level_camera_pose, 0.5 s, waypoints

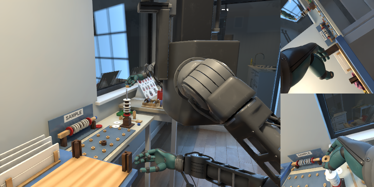R -89 246 1391, -50 62 -61, -78 -2 63, 14, tips 15 27 124, 16 68 125, 6 45 63, -10 43 56. L 1 428 651, -94 2 -33, 33 1 -94, 45, tips 15 -17 124, 24 -77 126, 7 -77 125, -10 -40 66. Base. Camera 557, 0 22 98, 100 0 0
R478561598450562439422498563014t500500500i500500500m500500500r500500500 L500607413406502467533501406045t500500500i500500500m500500500r500500500 B500500500

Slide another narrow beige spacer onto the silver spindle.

R476568596450561439422499563000t501516496i502484496 L500607413406502467533500406046
